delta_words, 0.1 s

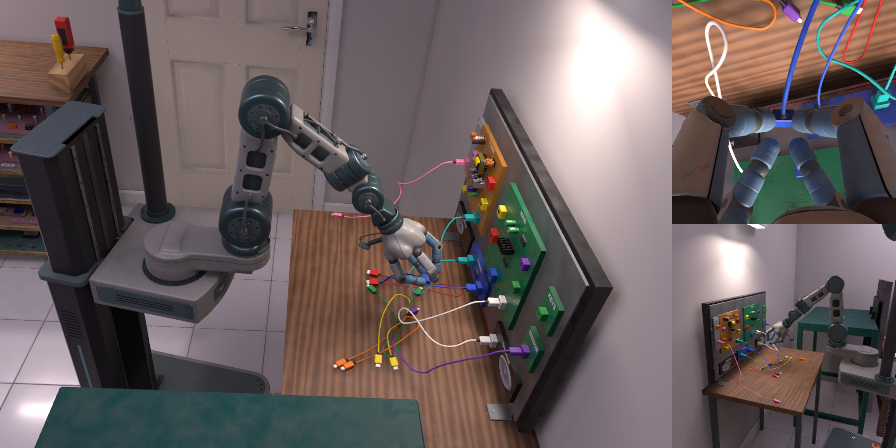R 299 896 960, 64 76 -10, 70 -52 48, 24, tips 0 -23 156, 22 0 156, 0 20 157, -20 0 157. Base. Camera 1068, 6 62 78, 100 -9 0

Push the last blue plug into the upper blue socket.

R right 24 up 16 near 7 tipnear 4 ccw 11 tipright 6 close 15t500515493i472500484m500500500r500500500 B500500500
